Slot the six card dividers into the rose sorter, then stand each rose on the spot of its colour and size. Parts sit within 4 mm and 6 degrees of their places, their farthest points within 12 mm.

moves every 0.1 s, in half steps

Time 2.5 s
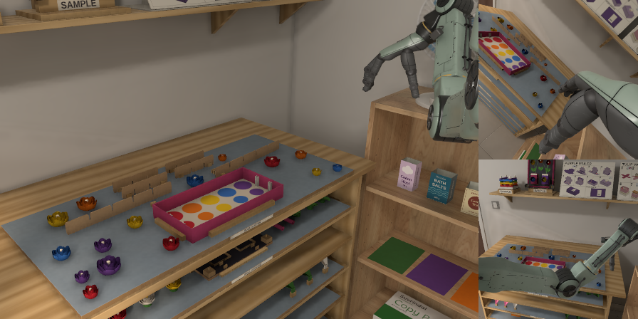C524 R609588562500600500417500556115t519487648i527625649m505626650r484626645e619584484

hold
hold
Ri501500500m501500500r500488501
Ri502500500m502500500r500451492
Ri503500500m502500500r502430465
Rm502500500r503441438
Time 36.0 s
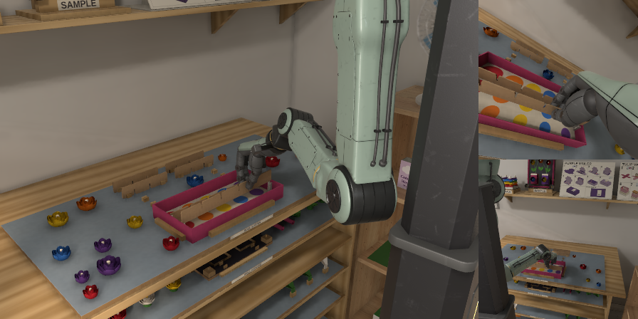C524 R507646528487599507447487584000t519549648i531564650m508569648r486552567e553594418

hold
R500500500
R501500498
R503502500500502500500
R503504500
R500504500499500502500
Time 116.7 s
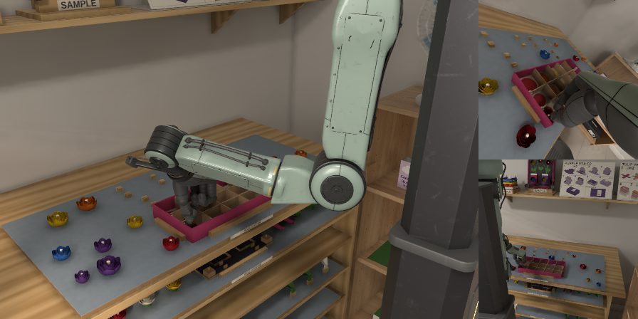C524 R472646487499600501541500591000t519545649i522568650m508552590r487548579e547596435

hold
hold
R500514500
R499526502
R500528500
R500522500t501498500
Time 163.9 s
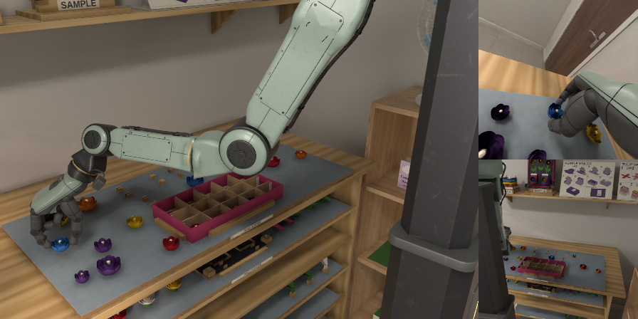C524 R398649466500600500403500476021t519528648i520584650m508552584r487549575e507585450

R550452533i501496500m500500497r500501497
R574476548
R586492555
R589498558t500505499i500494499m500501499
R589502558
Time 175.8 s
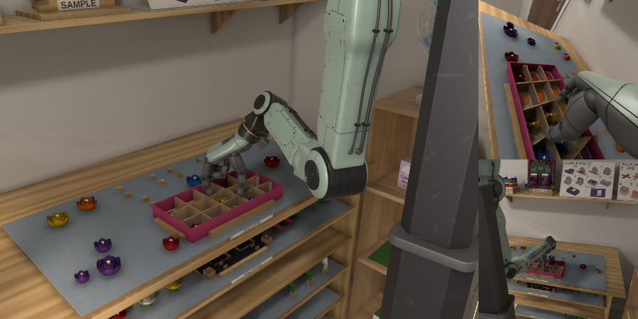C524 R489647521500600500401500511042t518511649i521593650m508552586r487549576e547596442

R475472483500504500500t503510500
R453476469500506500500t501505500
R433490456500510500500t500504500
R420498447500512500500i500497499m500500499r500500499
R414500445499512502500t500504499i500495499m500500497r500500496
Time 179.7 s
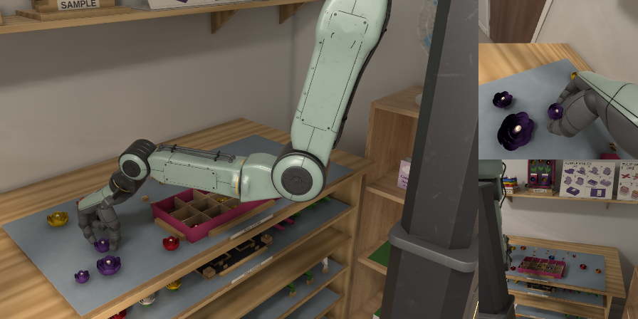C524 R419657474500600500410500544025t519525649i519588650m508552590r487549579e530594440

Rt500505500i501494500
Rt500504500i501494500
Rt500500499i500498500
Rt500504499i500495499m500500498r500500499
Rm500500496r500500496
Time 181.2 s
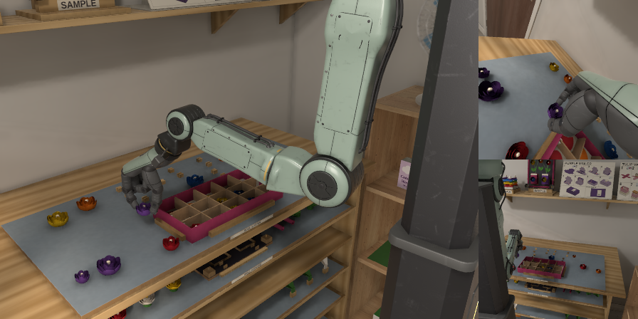C524 R444642493499600499410500544021t520528648i520584650m508552581r487550572e544596438

R584502564
R586500565501500498500
R586500565
R586502565
R586502565
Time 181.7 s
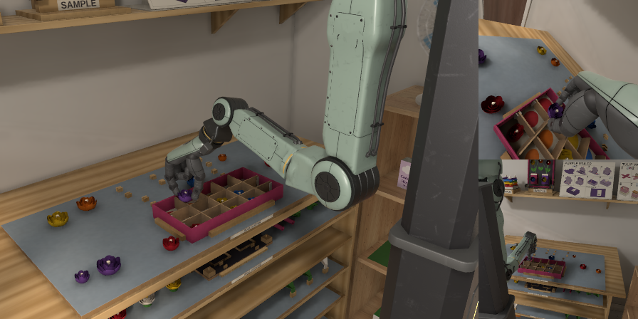C524 R468642510499600500410499544021t520528648i520584650m508552581r487550572e550596434

R586500565
R586500565
R586502565
R586502565
R586500565
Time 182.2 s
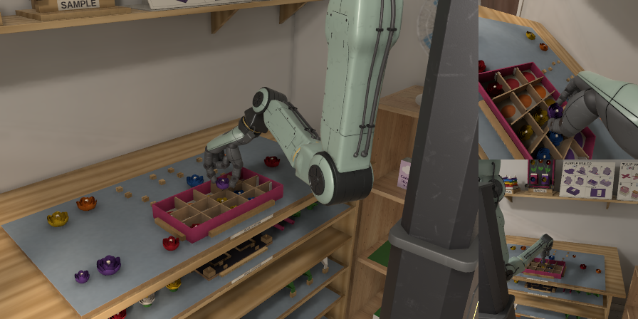C524 R492642528499600500410499544021t520528648i520584650m508552581r487550572e548596437

R584500564
R581500562
R573504556
R561510546
R541518531
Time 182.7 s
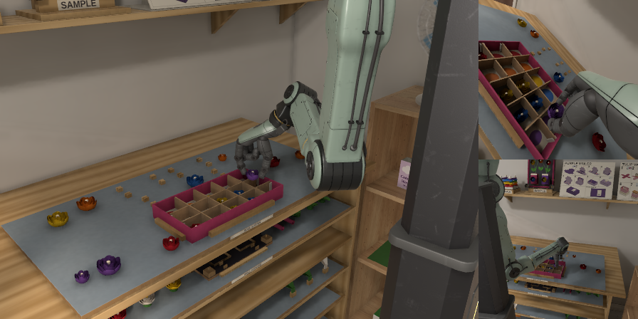C524 R512644543499600500410499544021t520528648i520584650m508552581r487550572e548595448

R522526517
R508522509
hold
hold
hold
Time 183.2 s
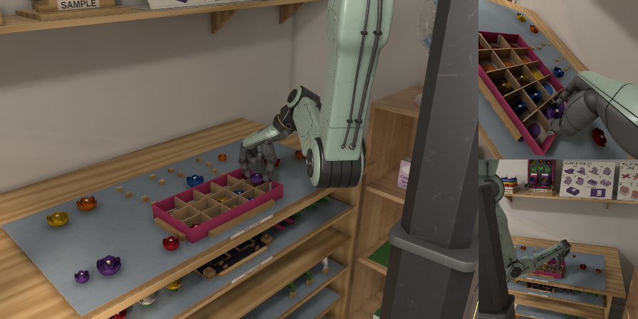C524 R514647545500600500410500544021t520528648i520584650m508552581r487550572e548595450

Rt499495500i500503500m500501499r500500499
Rt498496501
Rt498493501
Rt498493500i501503500
Rt499493500i501503500
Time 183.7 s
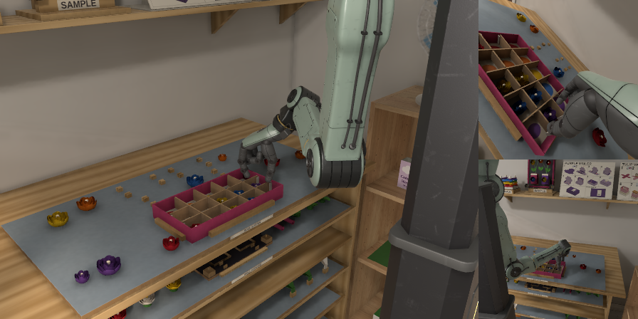C524 R513647545500600500410500544032t517519649i520588650m508553581r487550571e548595450

Rt499493500i501503500
Rt499493500i501503500
Rt499494500i501503500
Rt499495500i501503500
Rt499496500i501503500
Rt499496500i501503500
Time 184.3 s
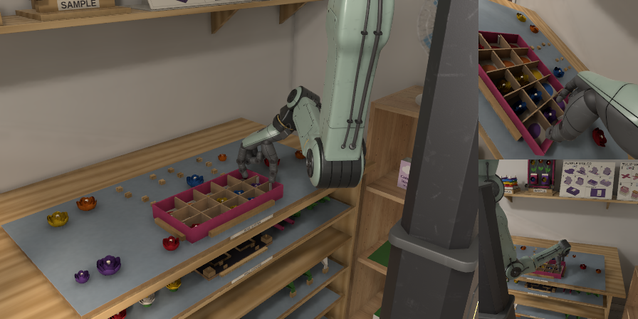C524 R513647545500600500410500544045t516509649i522593650m508553581r487550571e548595450

Rt499496500i501503500
R500498497t504499500i497499500m500499509r500499508
R493486490500502500500t504504500i497496500
R480472480500504500500t504508500
R462476461500510500500t501509500i499495500r500500502
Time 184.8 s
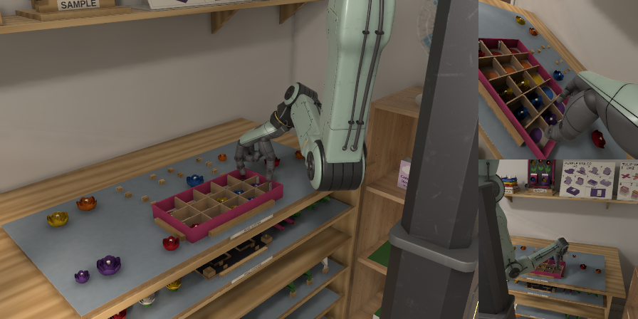C524 R510643542500600500411500546040t519512649i520591650m508552589r487549579e548595448

R446488442500516500500t501510500i500495500
R436496432500520500500t500510500
R432500428502520501500t500500499i500497499
R432502428502520501500t500502499i500495499m500500498r500500498
R432502428499520502500t500502500i500499500m499500500r500500501
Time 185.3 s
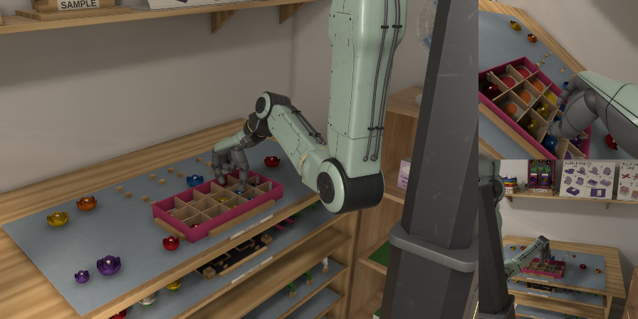C524 R493643522501600501422500562029t519520648i520585649m508552588r487549579e551596430

R435502433499518502500t500505500i500501500r500500501
R438502436499518502500t500505500r500500501
R440502437500518503500i500497500m500500499r500500499
R442502438500516503500t500501500i499500500m500500501r500500499
R443502439499516502500t500503500i500498500m500501500
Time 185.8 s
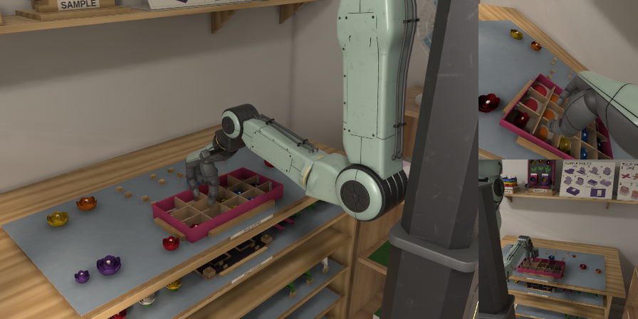C524 R476643505500600501433500574024t520525649i520585650m508552589r487548579e559595424

R442502441499516502500t500501500i500502500m500501501r500500501
R440502440499518502500i500501500
R442502438499518502500t500499500
R440502437499518502500
R437502434497518500500
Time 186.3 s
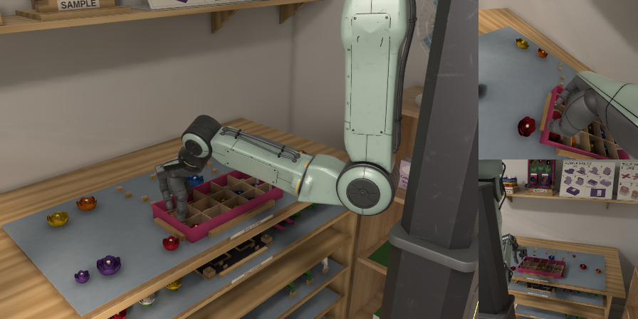C524 R460644488500600501447499585025t520526649i520587650m508553589r487548580e559595430

R433502429497518500500
R430502427500520500500
R428502426500520500500
R428500426497520500500
R430502427497520500500
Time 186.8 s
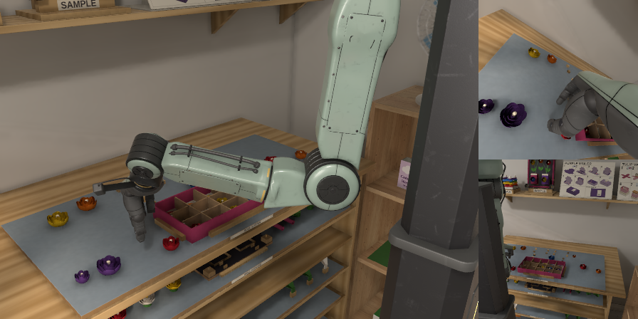C524 R440644467500600501464499593025t520526649i520587650m508553589r487548580e543596435

R430502430497520500500
R430502430497520500500
R437500434498518499500
R446502442498516499500
R455504453499512502500
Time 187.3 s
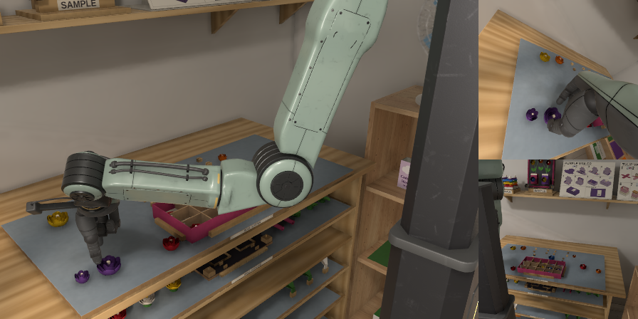C524 R423645450500600501481499598025t520526649i520587650m508553589r487548580e520592432

R468510466499508502500
R480510480498506499500
R492506491
hold
hold
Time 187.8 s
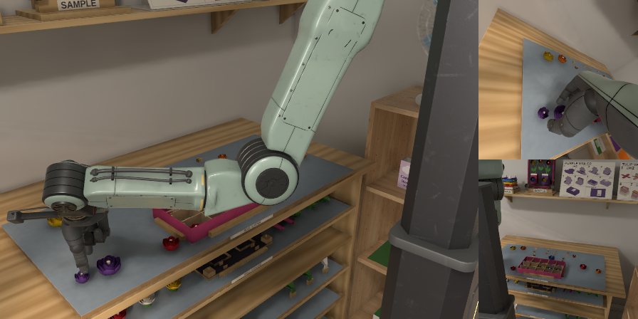C524 R419647446500600500485500599025t520526649i520587650m508553589r487548580e513589429

hold
R491514498
R484528498
R484536498
R487538498
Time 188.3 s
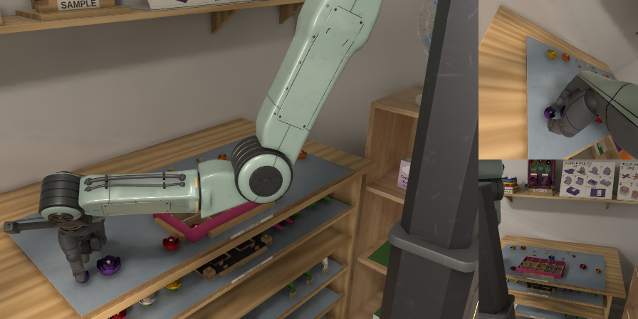C524 R417653445501600500485500599025t520526649i520587650m508553589r487548580e510588429

R493532500
R497522500
R500512500
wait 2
Rt500502500i500499500
Rt500505500i500496500
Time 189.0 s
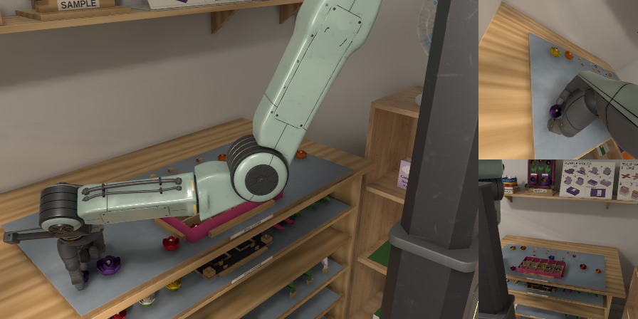C524 R416657445500600500485500599024t520526649i520586650m508553589r487548580e509587429

hold
Rt500504500i500496500
Rt500504500i500496500
Rt500504500i500496500
Rt499504500i500495500
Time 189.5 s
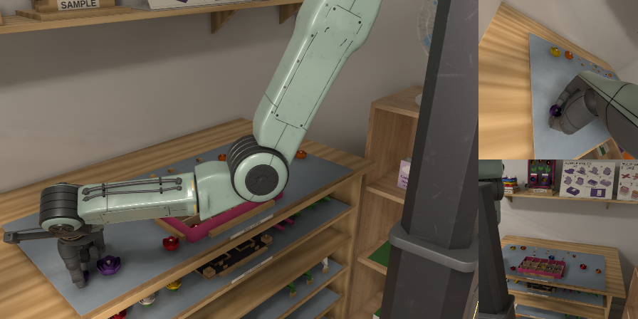C524 R416657445500600500485500599015t520533649i520581650m508553589r487548580e509587429

Rt499500500i500499500
Rt500503499i500496499m500500498r500500498
Rm500500496r500500496
R500498500t501505499i501495499
R500482500t501505499m500500496r500500496
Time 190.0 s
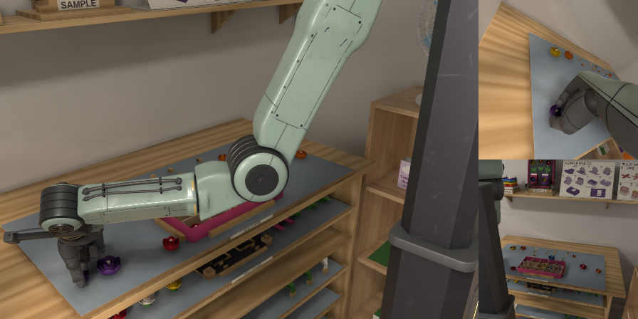C524 R416657445500600500485500599014t519533649i520580650m508553586r487549577e509587429

R502462501m500500496
R510442507500502500500i500496499r500501497
R521434519500506500500
R545450539500510500500
R568472559500512500500
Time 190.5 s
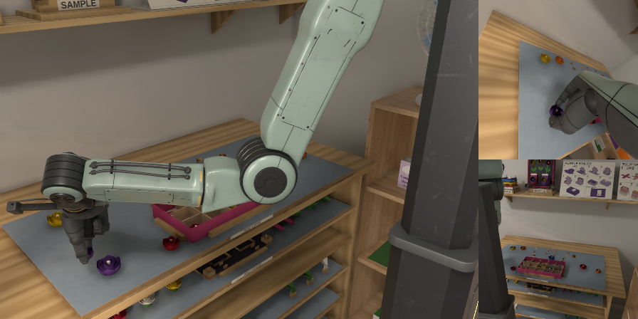C524 R421644449500600500489500599013t520534648i520579650m508553582r487549573e514590430

R580490570500514500500
R581498572500514500500
R582502570501514498500
R581502569501514498500
R580502570501514498500
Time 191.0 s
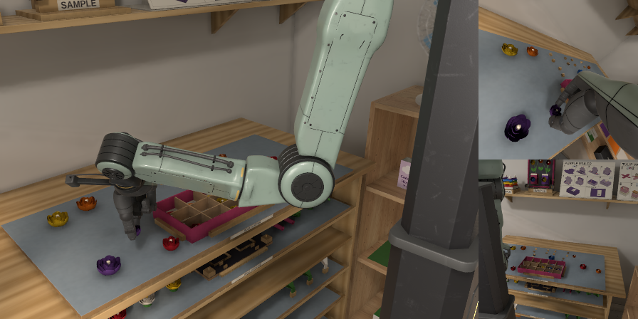C524 R443642469499600500502500600013t520534648i520579650m508553582r487549573e533594435

R580502570501514498500
R581500569501512498500
R581500569503512500500
R580500570503514500500
R580500570501514498500
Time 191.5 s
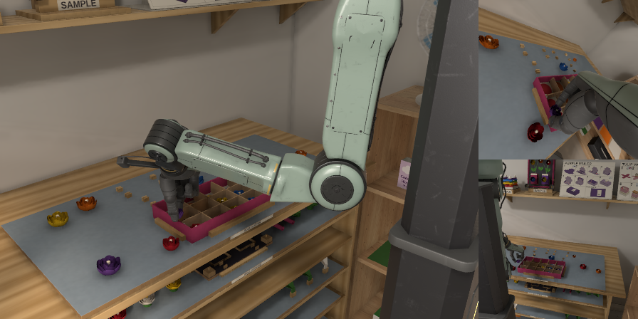C524 R465642488499600500514501599013t520534648i520579650m508553582r487549573e548596435

R580500570501514498500
R580502570503514500500
R581502569503514500500
R581500569501514498500
R581500572501514498500
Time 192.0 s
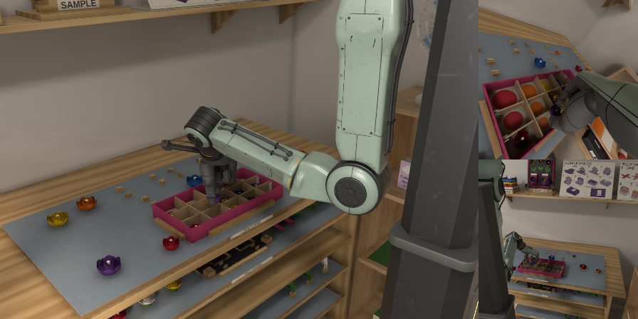C524 R487642507499600499526501596013t520534648i520579650m508553582r487549573e556595431

R578502572503514500500
R580502570503514500500
R580500570501514498500
R576500568501512498500
R572502564504512498500
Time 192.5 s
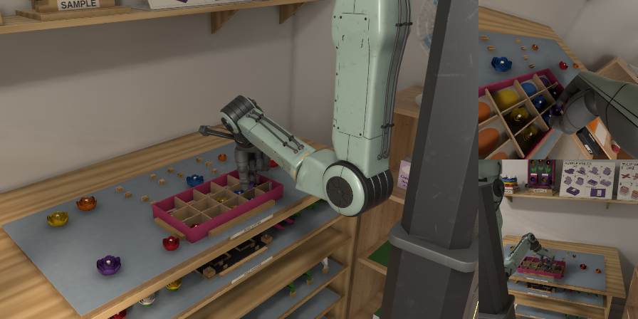C524 R509643526499600499538502592013t520534648i520579650m508553582r487549573e554595429

R560506556504510498500
R549514545501508498500
R531522529501506498500
R514524515
R504516505
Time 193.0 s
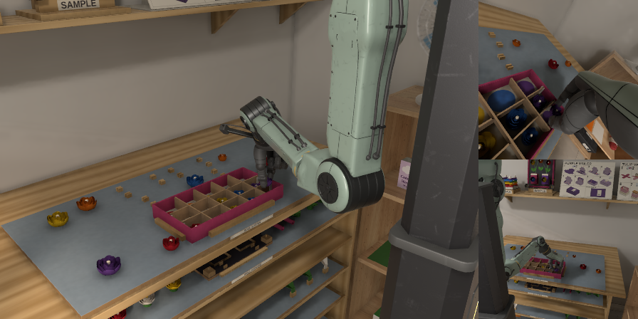C524 R521647536499600499544501590013t520534648i520579650m508553582r487549573e551596431

hold
hold
hold
R500498500
R500496500
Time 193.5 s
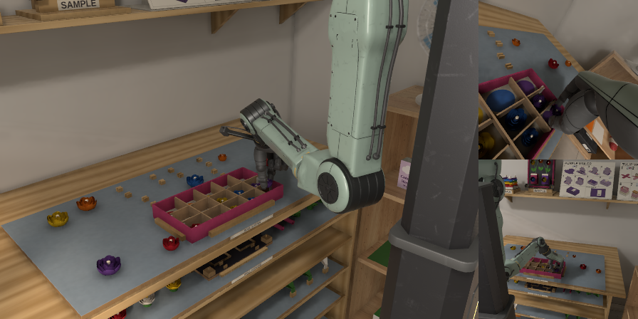C524 R521647536500600500544500590013t520534648i520579650m508553582r487549573e551596431

hold
hold
hold
Rt500495501i500501500
Ri500503501
Rt499494501
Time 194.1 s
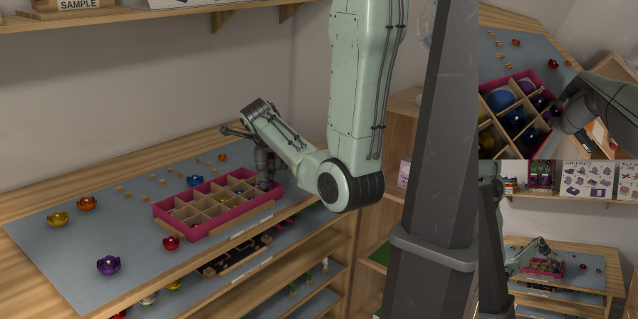C524 R521647536500600500544500590018t520530649i520581650m508553582r487549573e551596431

Rt498494501i500503501
Rt498494501i500503501
Rt499494501i501503501
Rt499494500i501503500
Rt499494500i501503500
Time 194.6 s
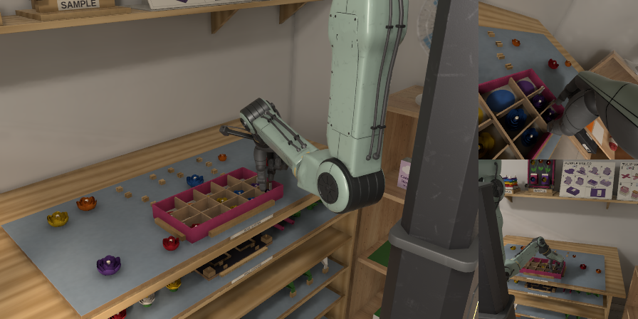C524 R521647536500600500544500590030t517521650i521586651m508553582r487549573e551596431

Rt499494500i501503500
Rt499494500i501503500
Rt499494500i501503500
Rt499494500i501503501
R500498500t503492498i498492498m500500508r500499507
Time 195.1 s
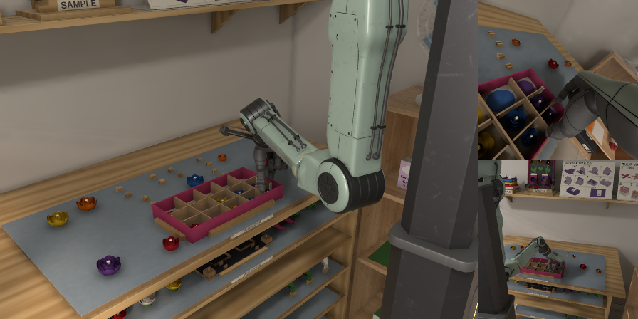C524 R521647536500600500544500590041t516511650i523591652m508553582r487549573e551596431

R502490501500498500500t504492498i498487498
R502482501500496500500i499487498m500500506
R502492504500496500500t501501500i500494500
R504506508500496500500t500507500i500496500
R502508507500496500500i500496500
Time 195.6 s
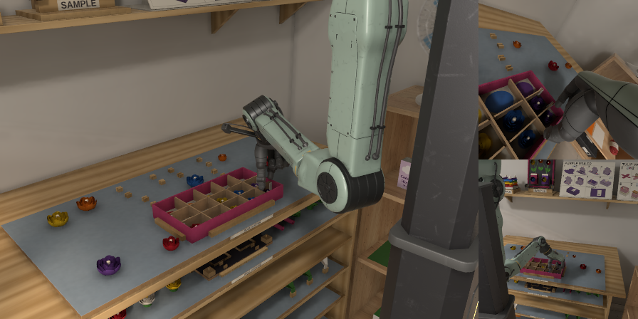C524 R522646537500600500541500591035t520510649i521576650m508553590r487549580e551596431

Rt500506500i500495500
Rt500507500i500495500
Rt500507500i501495500
Rt500507500
Rt499507500i500498500
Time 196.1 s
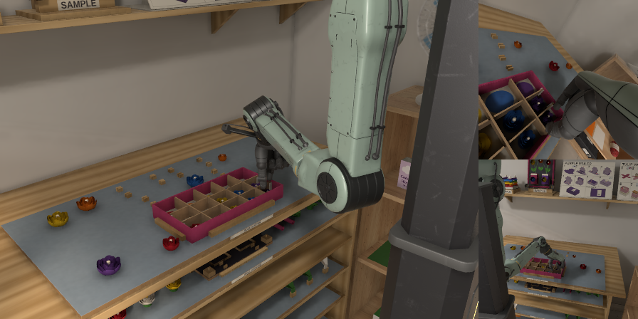C524 R522646538500600500540500591022t520520649i522569650m508553590r487549580e551596431

Rt500507500
Rt500507500
Rt500507500
Rt500507500
Rt500507500
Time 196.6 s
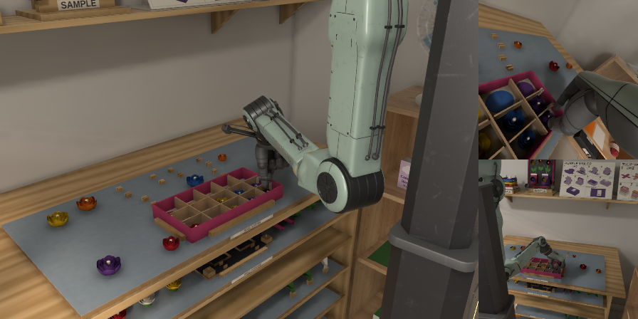C524 R522646538500600500541500591011t520530649i522568650m508553590r487549580e551596431

Rt500507500
Rt500506500
Rt500506500
Rt500506500
Rt500506500
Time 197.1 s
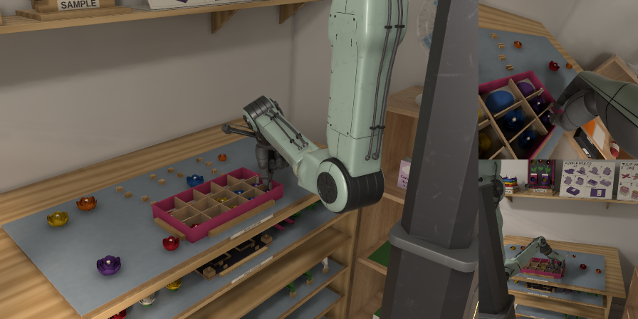C524 R522646538500600500541500591001t520540649i522568650m508553590r487549580e551596431

Rt499506500
Rt500505498i501494498m500500499r500500499
Rt500502500i500499500m500500499r499500500
Rm500499500r500500501
Rm500500501r500500501
Ri500501500
Ri500501500
hold
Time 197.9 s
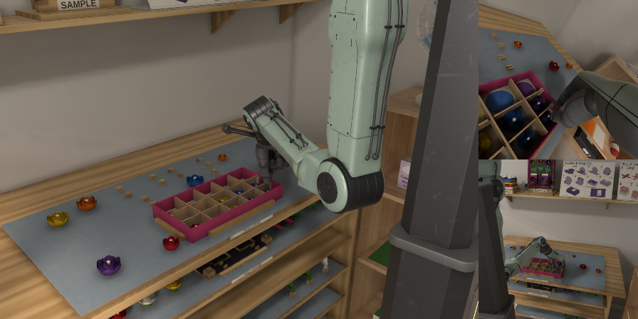C524 R522646538500600500541500591000t520545649i522568650m508553590r487548580e551596431

R500506500
R500518500
R501526498
R500524500
R500520500
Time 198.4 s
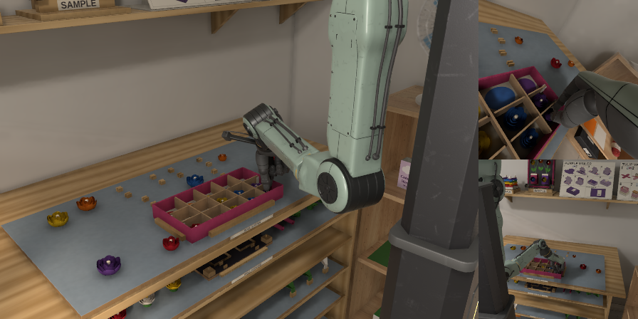C524 R522651538500600500541500591000t520545649i522568650m508553590r487548580e551596430

R500516500
R501514498
R502508497
R504504495
R505504494
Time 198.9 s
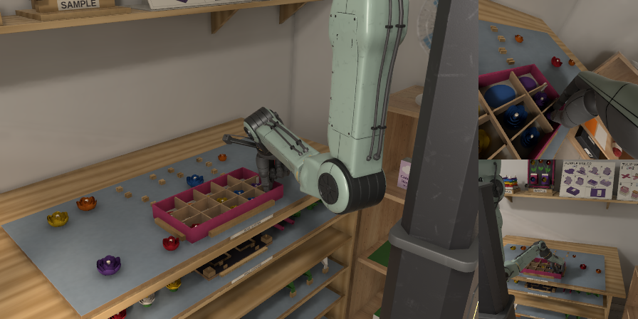C524 R522653537499600500541500591000t520545649i522568650m508553590r487548580e551596430

Rt499499500
R502506494
R501502496
R502496497
R501486498
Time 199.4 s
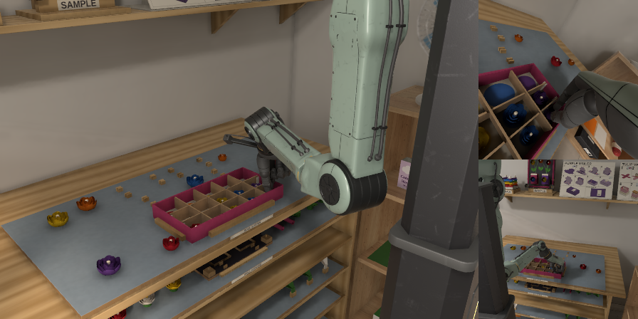C524 R523652536500600500541500591000t519545649i522568650m508553590r487548580e552596429

R500470500
R504458498
R515450494
R523456490
R527476488
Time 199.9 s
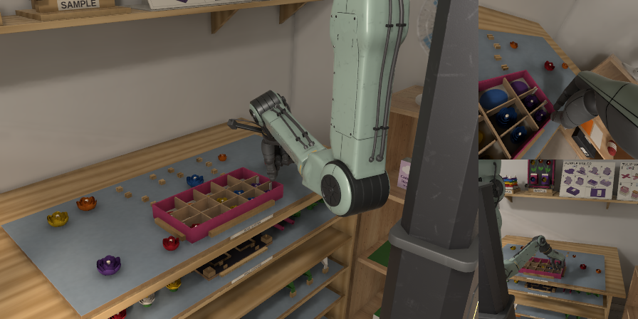C524 R526641535499600500541500591000t519544649i522568650m508553590r487548580e552595427

R523494490
hold
R503500500
hold
hold
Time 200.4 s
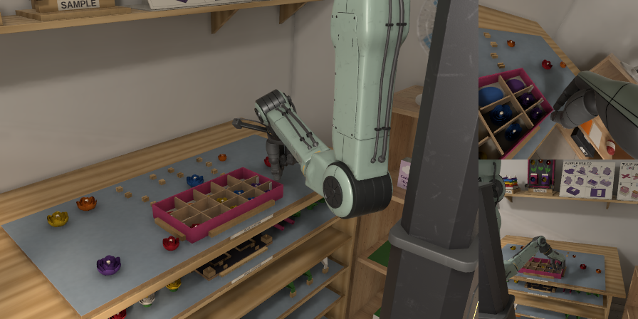C524 R528641534500600500541500591000t519544649i522568650m508553590r487548580e553595425

R477504500500496500500t500497500i499503500
R453508499500490500500t500495500i499505500
R433512502501484498500
R422516501500480500500
R420514502499482502500
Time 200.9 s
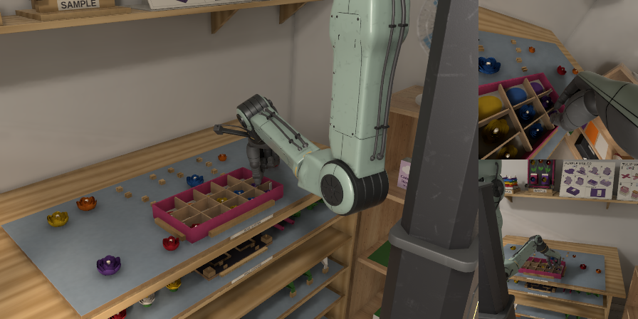C524 R513644534500600500529500596004t519540649i521573650m508553590r487548580e552596429

R429512501499484502500
R443510499500486500500
R458506499500490500500
R477504500499494502500
hold
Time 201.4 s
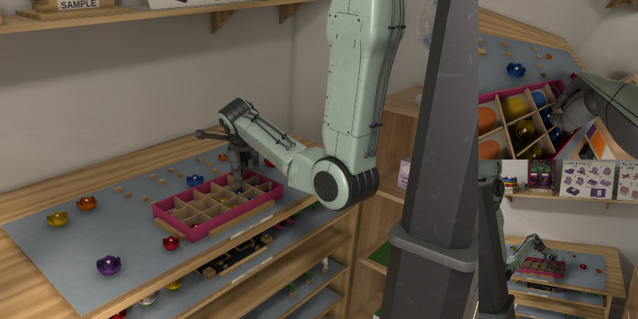C524 R501646534501600500519500598004t519540649i521573650m508553590r487548580e550596434

hold
hold
R501510498
R501520498
R500524500
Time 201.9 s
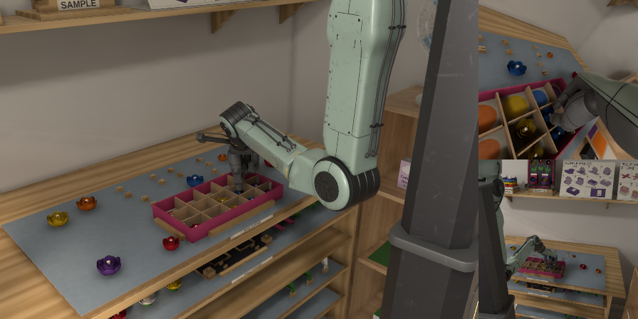C524 R501649534500600500519500598004t519540649i521573650m508553590r487548580e550596434

R500520500
R500518500
R500516500
R503510500
R506504499
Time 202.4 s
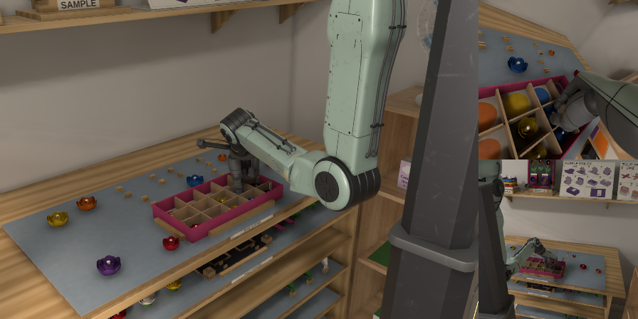C524 R502652534500600500519500598004t520540649i521573650m508553590r487548580e550596434

R506504499
R506504499
hold
R504504498
R502498497
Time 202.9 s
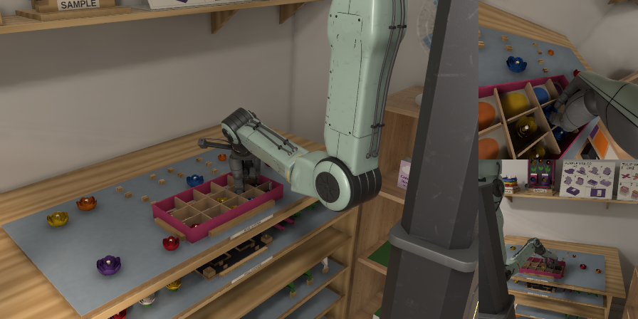C524 R502652534500600500519500598004t520540649i521573650m508553590r487548580e550596433

R501488498
R500474500
R503460500
R512452497
R524452495
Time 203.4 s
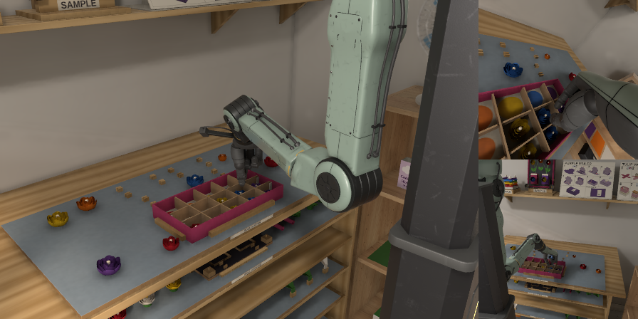C524 R504643533500600500519500598004t519540649i521573650m508553590r487548580e551596433

R529470495
R529490495
R517500498
hold
hold
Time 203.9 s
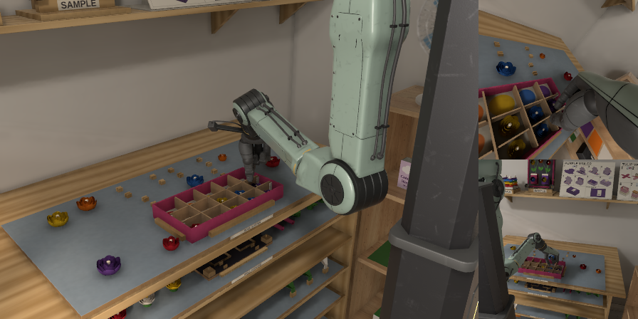C524 R509640533500600500519500598004t519540649i521573650m508553590r487548580e552596430

R511500518t500499500i500502500
R525502537t500495500i499505500
R534504554t500492500i499508500
R542504567t500489500i499510500
R549504577t500489500i499511500
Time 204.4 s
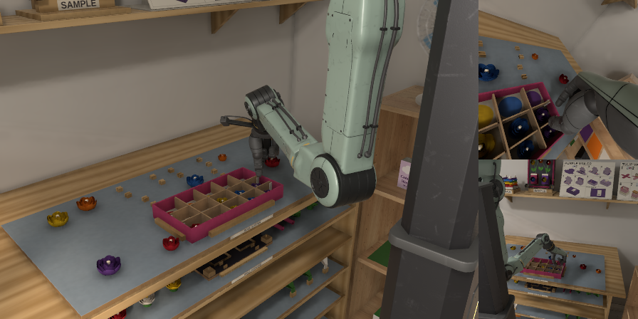C524 R517641546500600499519501598018t519530649i520582650m508553590r486548580e549596436

R552504580t500489500i499511500
R553504583
R554504584503500500500
R554504584
R553504583
